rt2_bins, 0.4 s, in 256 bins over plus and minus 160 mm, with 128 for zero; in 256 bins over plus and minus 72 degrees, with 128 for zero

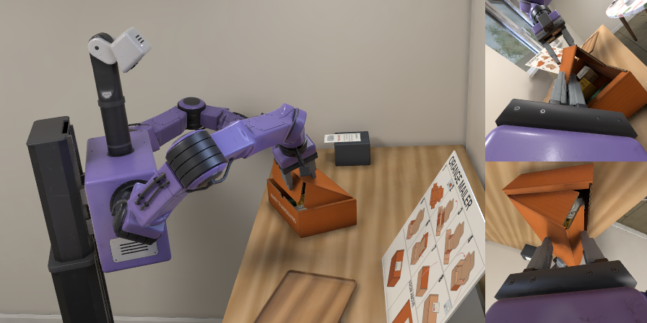R 481 -113 132, 22 44 -87, -96 -8 -28, 55. L 508 23 116, -13 -99 5, -51 3 -86, 8. Base. Camera 84 -1480 742, 17 92 -36, 97 -22 -10

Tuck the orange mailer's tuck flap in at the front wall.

0 122 128 121 128 129 128 135 124 128 120 129 116 128 241 128 128 128
